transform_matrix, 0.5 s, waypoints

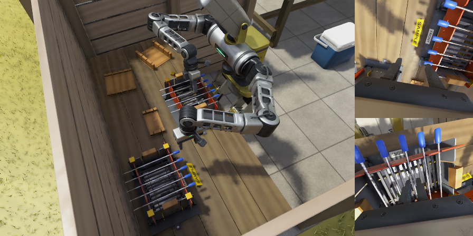R 285 44 157, 2 32 -95, 5 95 32, 14. L 475 337 207, 0 0 -100, 100 -5 0, 60. Base. Camera 688 748 1096, -22 -51 -83, -90 44 -4
right matrix: -0.998 0.054 0.015 0.285 0.056 0.947 0.316 0.044 0.003 0.317 -0.949 0.157; gripper: 0.014
left matrix: 0.050 0.999 0.002 0.475 0.999 -0.050 0.003 0.337 0.003 0.002 -1.000 0.207; gripper: 0.060
base: 0.000 0.000 0.000

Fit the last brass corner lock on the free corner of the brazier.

right matrix: -0.996 -0.082 -0.043 0.285 -0.090 0.973 0.214 -0.014 0.024 0.217 -0.976 0.209; gripper: 0.042
